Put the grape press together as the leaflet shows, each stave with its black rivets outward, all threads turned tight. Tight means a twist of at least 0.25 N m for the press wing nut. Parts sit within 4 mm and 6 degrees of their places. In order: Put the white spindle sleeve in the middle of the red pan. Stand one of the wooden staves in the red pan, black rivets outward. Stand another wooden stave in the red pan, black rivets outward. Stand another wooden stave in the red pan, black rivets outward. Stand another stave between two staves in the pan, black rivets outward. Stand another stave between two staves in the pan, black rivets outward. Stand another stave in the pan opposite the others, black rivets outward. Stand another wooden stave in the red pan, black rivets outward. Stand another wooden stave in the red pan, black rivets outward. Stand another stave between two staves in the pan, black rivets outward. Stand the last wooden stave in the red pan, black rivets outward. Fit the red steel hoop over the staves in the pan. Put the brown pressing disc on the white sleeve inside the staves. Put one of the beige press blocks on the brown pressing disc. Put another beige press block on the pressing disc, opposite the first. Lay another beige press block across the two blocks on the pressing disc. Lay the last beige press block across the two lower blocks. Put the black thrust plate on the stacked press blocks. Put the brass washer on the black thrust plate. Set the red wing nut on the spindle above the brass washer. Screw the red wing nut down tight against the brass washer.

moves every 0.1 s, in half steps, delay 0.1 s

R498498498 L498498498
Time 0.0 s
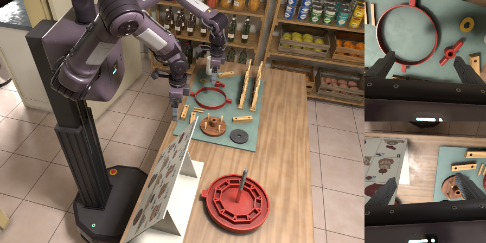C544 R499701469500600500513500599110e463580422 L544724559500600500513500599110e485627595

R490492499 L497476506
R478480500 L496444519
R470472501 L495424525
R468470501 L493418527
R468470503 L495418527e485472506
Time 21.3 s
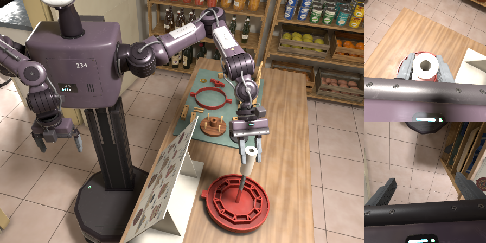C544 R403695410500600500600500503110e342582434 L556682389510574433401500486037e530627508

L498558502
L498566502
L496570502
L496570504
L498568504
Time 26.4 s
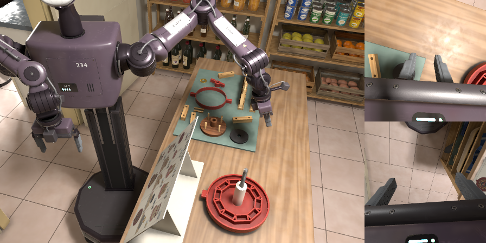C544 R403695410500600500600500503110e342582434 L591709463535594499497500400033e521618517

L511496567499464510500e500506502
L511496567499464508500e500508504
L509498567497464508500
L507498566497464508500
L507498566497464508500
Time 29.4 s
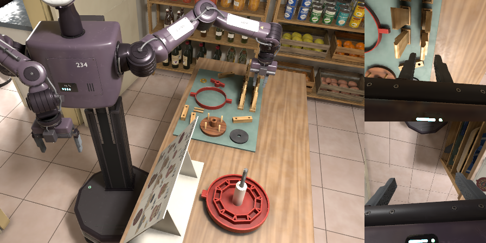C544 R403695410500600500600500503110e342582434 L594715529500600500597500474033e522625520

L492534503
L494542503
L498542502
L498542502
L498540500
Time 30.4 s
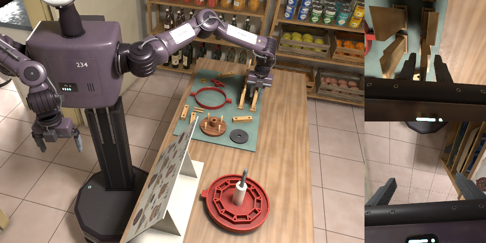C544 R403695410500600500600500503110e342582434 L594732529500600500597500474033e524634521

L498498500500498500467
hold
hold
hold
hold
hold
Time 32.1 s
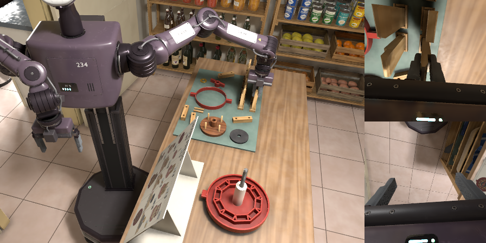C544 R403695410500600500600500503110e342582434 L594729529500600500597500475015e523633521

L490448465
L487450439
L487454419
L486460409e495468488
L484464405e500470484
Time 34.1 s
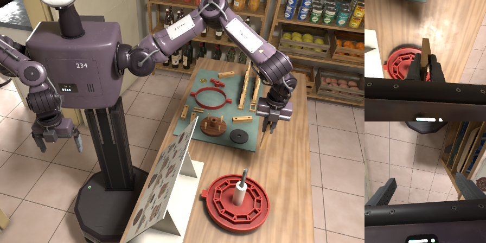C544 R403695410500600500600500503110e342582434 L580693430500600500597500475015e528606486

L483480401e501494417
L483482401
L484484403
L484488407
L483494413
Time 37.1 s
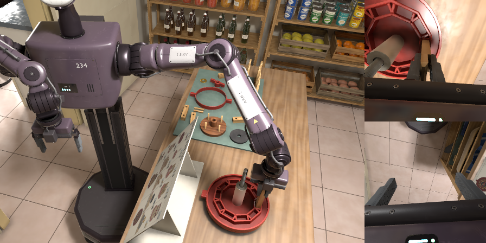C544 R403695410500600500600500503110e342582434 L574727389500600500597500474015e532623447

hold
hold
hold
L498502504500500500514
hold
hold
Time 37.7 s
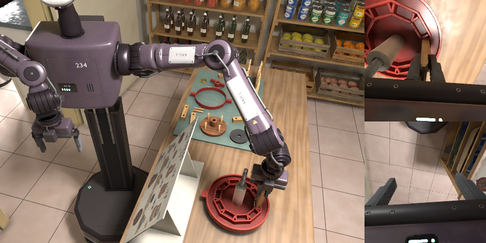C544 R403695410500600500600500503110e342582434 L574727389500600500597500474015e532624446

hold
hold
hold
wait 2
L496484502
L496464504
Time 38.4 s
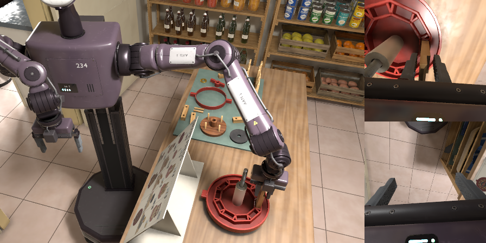C544 R403695410500600500600500503110e342582434 L574727389500600500597500474029e532624446

L496448502
L496442502
L499442506
L499444512
L504450536
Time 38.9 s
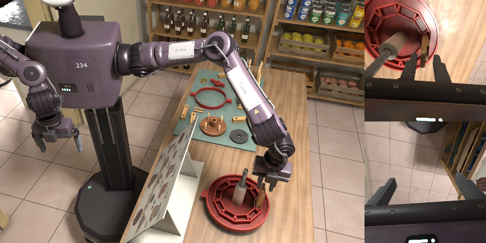C544 R403695410500600500600500503110e342582434 L574713389500600500597500474029e531617450

L507462568
L512474593500500498504e512484575
L513482605e509486580
L514486607e502488578
L513490605
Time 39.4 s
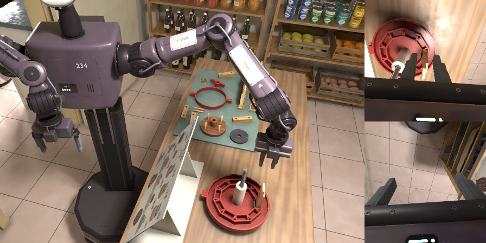C544 R403695410500600500600500503110e342582434 L577706408501600500597499474029e533613467

L513492605
L514494607
L514496607
L514496607
L515496607
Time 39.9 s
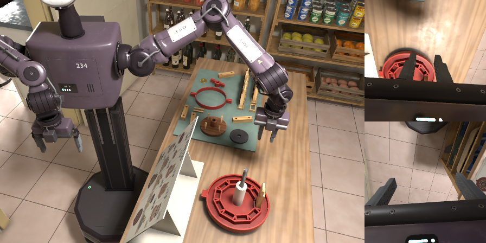C544 R403695410500600500600500503110e342582434 L581705437501600500597499474033e529607487

L515496607
L514498607
L513500605
L515500605
L515500605
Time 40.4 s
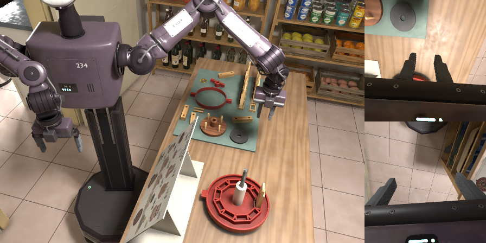C544 R403695410500600500600500503110e342582434 L586705466501600500597499474033e522603500

L514502607
L514502607
L515502605
L515502605
L515506605
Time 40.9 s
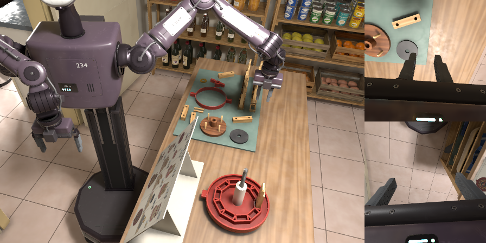C544 R403695410500600500600500503110e342582434 L590706495501600500597499474033e519603506

L515508605
L514508607
L513510605
L513514601
L514518597
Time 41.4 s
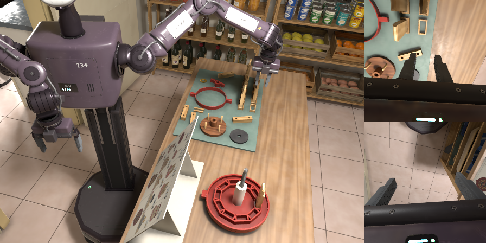C544 R403695410500600500600500503110e342582434 L595708524500600500597499474033e521609510

L511522581
L506526558
L503520532
L501508512
hold
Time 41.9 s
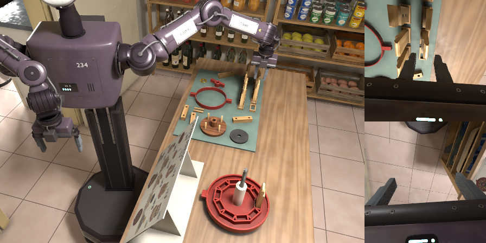C544 R403695410500600500600500503110e342582434 L598714543500600499596499474033e525620512

L496498500
hold
L496508502
L496526502500500502500
L496538502
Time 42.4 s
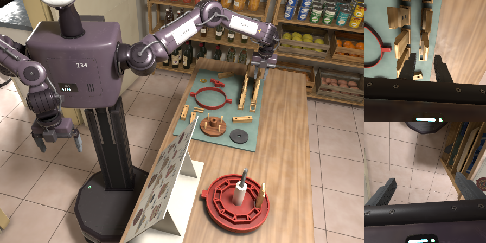C544 R403695410500600500600500503110e342582434 L598715544501600500597499474033e525620513

L498542502
L498542502
L496540500
L496534500
L496528500
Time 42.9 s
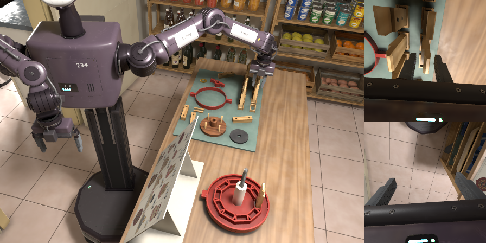C544 R403695410500600500600500503110e342582434 L598727544500600500597500474033e528628513

L498518500
hold
hold
L496498502500500500467
hold
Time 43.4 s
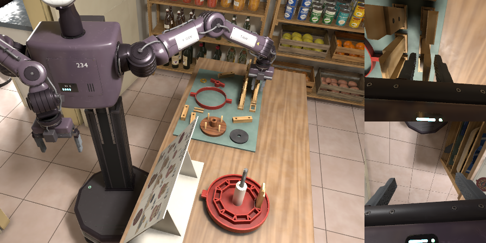C544 R403695410500600500600500503110e342582434 L598732544500600500597500474033e528631513

hold
hold
hold
hold
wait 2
L498476500
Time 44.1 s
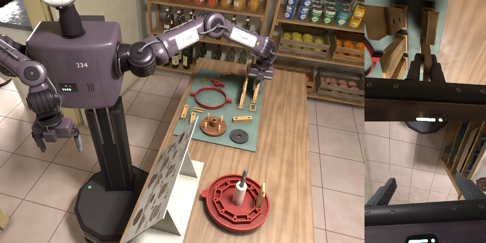C544 R403695410500600500600500503110e342582434 L598732544500600500597500474015e528631513

L498454498
L490444483500510500500
L486446461500522500500
L481448438500530500500
L479454420498534500500
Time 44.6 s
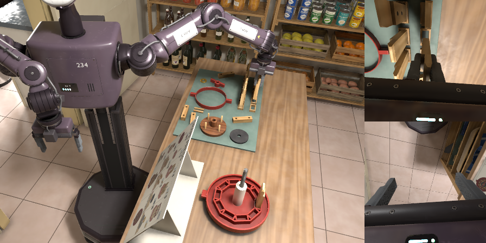C544 R403695410500600500600500503110e342582434 L597721539500600501594500466015e526621512

L476462412498536500500
L476466410498536500500
L476466410500536500500
L476468410500538500500
L476470410498538500500e486460465
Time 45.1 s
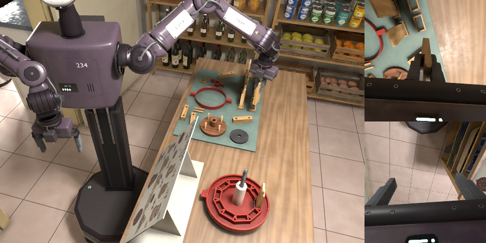C544 R403695410500600500600500503110e342582434 L591710515500600501577500436015e519604506

L474470410498536502500
L474470410498536500500
L476472410498536500500
L476472410500536500500
L476474408500536500500
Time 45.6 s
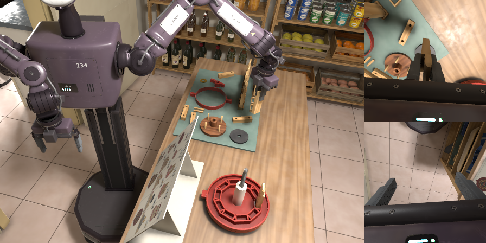C544 R403695410500600500600500503110e342582434 L585702489500600500549500413015e515594497

L476474408498536500500
L476474408498536502500
L476476410500536500500
L474478408500538500500e504496479
L474478408498538500500e513510495
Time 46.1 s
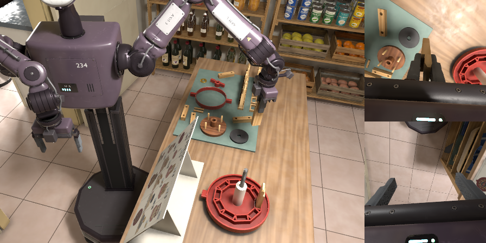C544 R403695410500600500600500503110e342582434 L579696463500600501516501401015e512588488

L476478408498536500500e522518496
L476478408500536500500e529522489
L476480408500536500500e534526480
L476482406500536500500e533526470
L474484406500536500500e523516453
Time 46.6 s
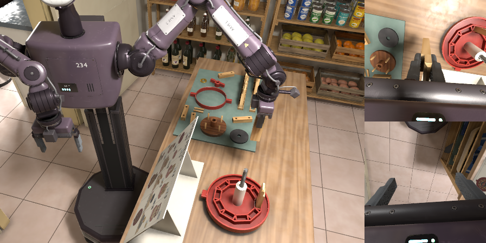C544 R403695410500600500600500503110e342582434 L573690436500600500480501402015e517592485

L474488410500536500500
L475496414498534502500
L481506434498528500500
L487514455498520500500
L492510481498512500500
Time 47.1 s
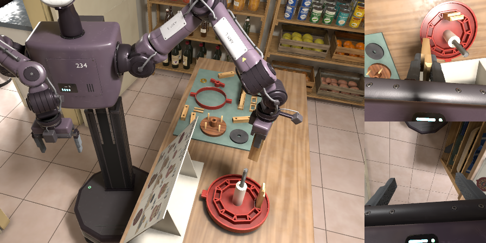C544 R403696409500600500600500503110e342582434 L567689412500600501450501413015e521595471

L496502498
hold
hold
hold
hold
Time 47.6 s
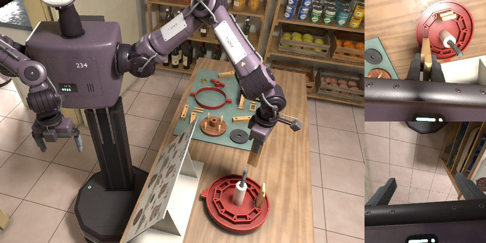C544 R403695410500600500600500503110e342582434 L566691409500600500445500416015e521595469

L500522500
L498546498
L498564500
L498574502
L498576502
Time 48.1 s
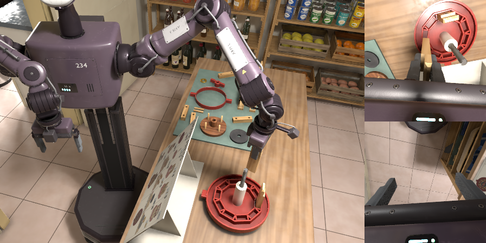C544 R403695410500600500600500503110e342582434 L566702409500600500445500416015e526602467

L498572504
L496558502
L496542502
L498528502
L498518504
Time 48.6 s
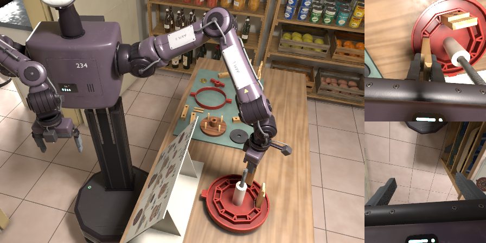C544 R403695410500600500600500503110e342582434 L566718409500600500446500416015e531609465

L496514504
L496514502
L498518502
L498522502
L498518502
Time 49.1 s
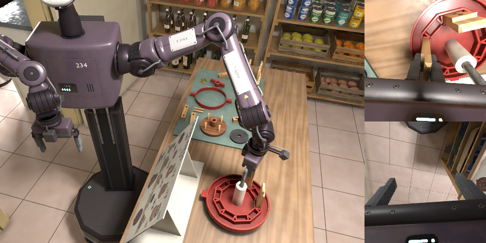C544 R403695410500600500600500503110e342582434 L566724409500600500446500416015e532612464

L498510502
L498504502
hold
hold
hold
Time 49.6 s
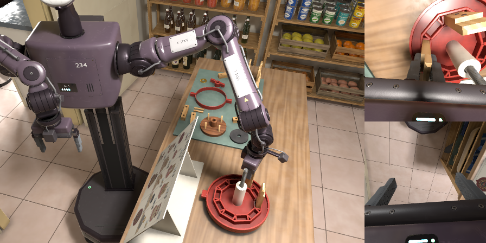C544 R403695410500600500600500503110e342582434 L566727409500600500446500416015e533614464

L498502502500500500514
hold
hold
hold
hold
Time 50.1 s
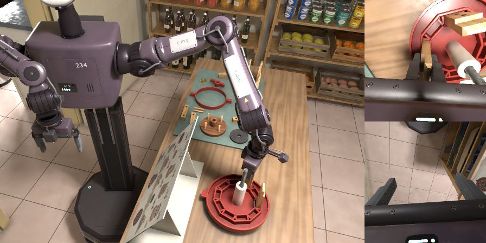C544 R403695410500600500600500503110e342582434 L566727409500600500446500416025e533614463

hold
L496486504
L498466502
L498450502
L498444502
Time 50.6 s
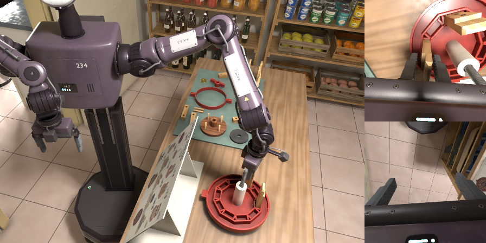C544 R403695410500600500600500503110e342582434 L566724409500600500446500416029e532612464

L498444504
L501444508500504500500
L513450527500510500500
L530460555500518500500
L538472576500524500504
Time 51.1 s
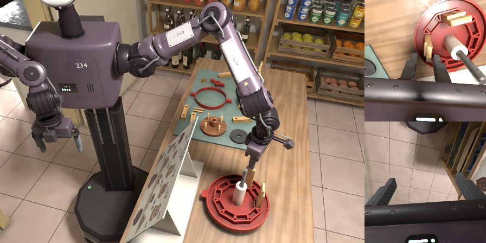C544 R403695410500600500600500503110e342582434 L568710411500600500443500418029e528604468

L542482588500526500500
L539486596500528500500
L535490599500528500500e482480522
L531492599500528500500e484482518
L529494599502528500500e486488522
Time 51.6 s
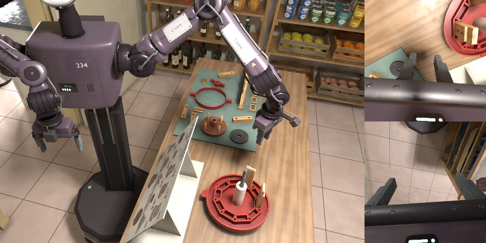C544 R403695410500600500600500503110e342582434 L580705438500600500422500437033e522596479

L525496602500528500500e488490523
L521498604500528500500e488490521
L515498605500528498500e490492521
L511498603500528498500e492496521
L509500604500528500500
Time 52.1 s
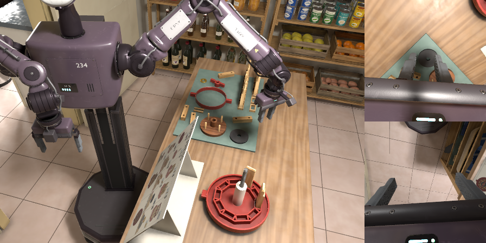C544 R403695410500600500600500503110e342582434 L586705463500600500409500458033e519594485

L505502604500528500500
L501502604500528500500
L497504605500528500500
L493506605500526500500
L489506606500528500500
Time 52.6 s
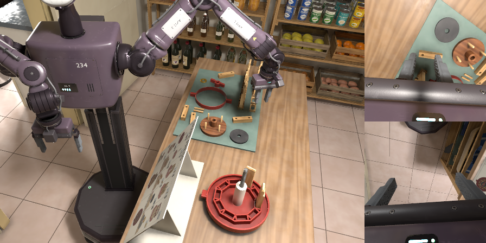C544 R403695410500600500600500503110e342582434 L587705492500600500401500485033e517593490

L485508602500528498500
L479512601500528498500
L476514599502526500500
L474518593502526500500
L476524575500522500500
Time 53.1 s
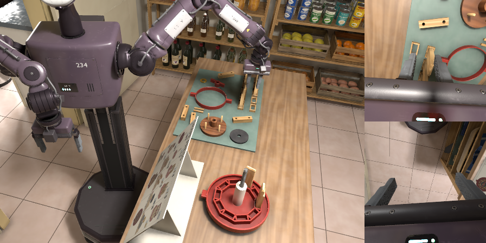C544 R403695410500600500600500503110e342582434 L583709520500600500401500512033e517596496

L481528552500516500500
L487522532500510500500
L493510513
hold
hold
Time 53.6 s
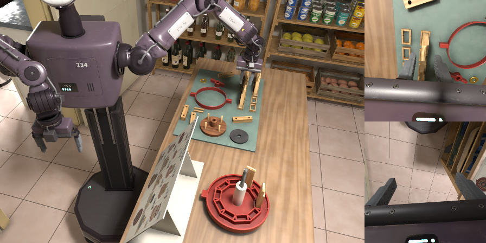C544 R403695410500600500600500503110e342582434 L579715533500600500403500525033e519600500

hold
L498516504500502500500
L499534506e511522513
L500542504
L500540504
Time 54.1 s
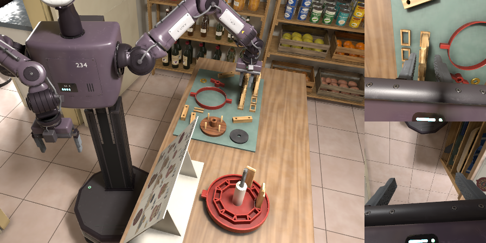C544 R403695410500600500600500503110e342582434 L579719533500600500403500526033e521602502

L496542500
L496540500
L498532500
L498522502
L498510502
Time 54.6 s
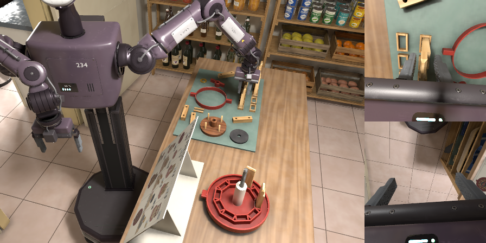C544 R403695410500600500600500503110e342582434 L579730533500600500403500526033e524609503

hold
L496498502
L496500502500500500467
hold
hold
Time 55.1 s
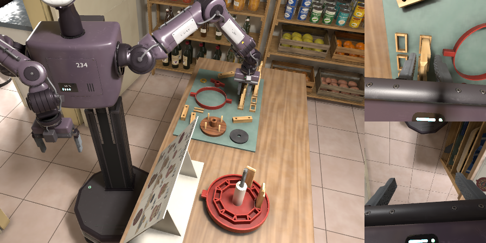C544 R403695410500600500600500503110e342582434 L579731533500600500403500526033e525610504

hold
hold
hold
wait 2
L498476500
L498454496500498500500
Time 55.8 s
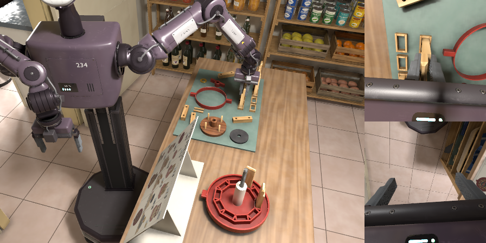C544 R403695410500600500600500503110e342582434 L579731533500600500403500526015e525610504

L500446478500490500500
L503450453500480500500
L504456425500474500500
L506460407500468500500e480466480
L505464399500466500500
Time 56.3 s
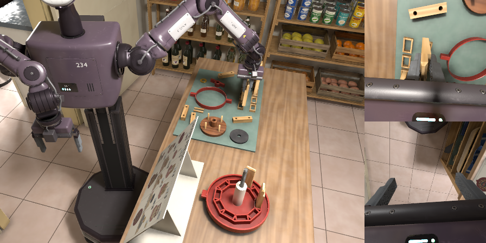C544 R403695410500600500600500503110e342582434 L580719523500600501401500513015e520600498

L503466397498466500500
L501468397498466500500
L501468397500466500500
L499468398500466500500
L499470398498466500500
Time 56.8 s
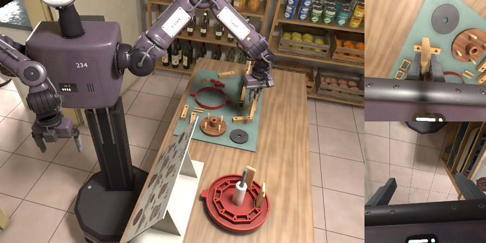C544 R403695410500600500600500503110e342582434 L582710494500600501402500479015e516593493

L497472396498466500500
L497472396500466500500
L495472396500466500500
L493472396500466498500
L489474397500466498500
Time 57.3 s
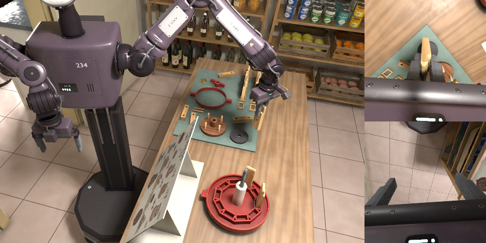C544 R403695410500600500600500503110e342582434 L582702464500600501414500449015e516591487

L489474397498466500500
L487474397498466500500
L485474397500466500500
L483474397500466500500
L481476397498466500500
